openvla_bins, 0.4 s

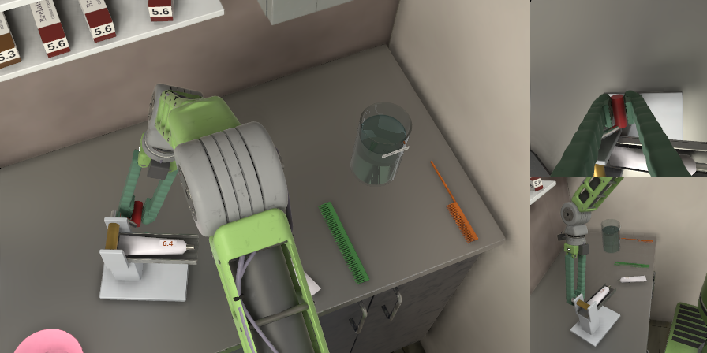R -246 64 1420, -32 53 78, 95 18 27, 18. Camera 1388, 1 -49 -87

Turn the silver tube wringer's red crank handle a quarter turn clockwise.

139 121 116 128 151 115 30
